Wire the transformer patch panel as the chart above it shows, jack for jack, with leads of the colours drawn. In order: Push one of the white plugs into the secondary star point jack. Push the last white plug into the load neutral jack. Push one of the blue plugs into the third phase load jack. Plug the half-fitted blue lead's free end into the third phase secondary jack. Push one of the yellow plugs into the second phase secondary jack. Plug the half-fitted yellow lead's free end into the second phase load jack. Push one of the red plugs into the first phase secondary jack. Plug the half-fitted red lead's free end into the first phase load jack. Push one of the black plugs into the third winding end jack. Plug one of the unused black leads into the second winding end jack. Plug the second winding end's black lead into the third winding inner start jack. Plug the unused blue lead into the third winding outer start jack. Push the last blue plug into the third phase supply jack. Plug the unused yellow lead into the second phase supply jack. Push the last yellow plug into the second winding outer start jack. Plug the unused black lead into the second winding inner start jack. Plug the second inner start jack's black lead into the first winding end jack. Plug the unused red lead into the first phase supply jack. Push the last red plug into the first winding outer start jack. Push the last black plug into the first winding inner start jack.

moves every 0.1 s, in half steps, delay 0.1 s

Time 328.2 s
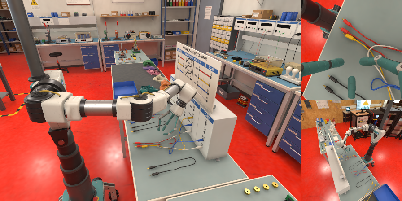C529 R511667462451587493586550513033t500477699i520511699m480511699e482589403

R432560518497494512500t500500501i499500500m500500501
R427566519497494512500t500511497i487492496m513492496e494540509
R425566518497494512500t500491503i511507504m489507504e494540509
R428566517498496510500e494540509
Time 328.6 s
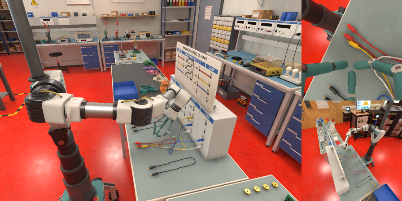C529 R501676464446583490582555515009t500487697i508505696m492505696e482595403

R432564516500496510500i511507504e494542509
R439562514500496508500
R446560509499496506500
R458558504499498504500
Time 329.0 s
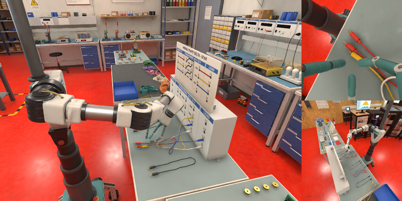C529 R490687467441580487578560517027t500480699i517510700m483510699e481601405

R469552500
R480546499
R488538499
R494532500
